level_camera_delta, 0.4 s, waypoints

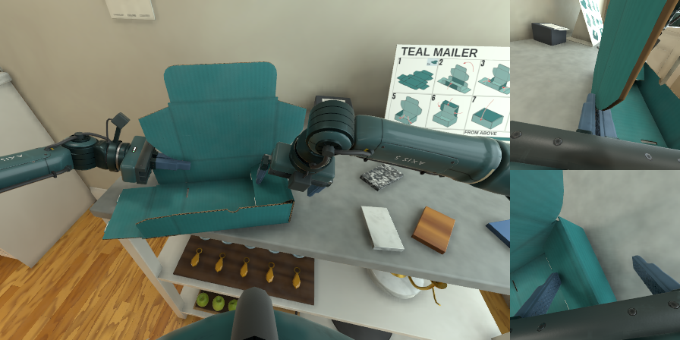R 69 356 347, -18 91 37, 97 23 -10, 110. L -164 338 398, 96 26 12, 12 3 -99, 3. Base. Head 0 42. Camera 407, 0 67 74, 100 0 0

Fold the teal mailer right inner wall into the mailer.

R502496518520478488500 L500500499499501500498 B500500500 E499500
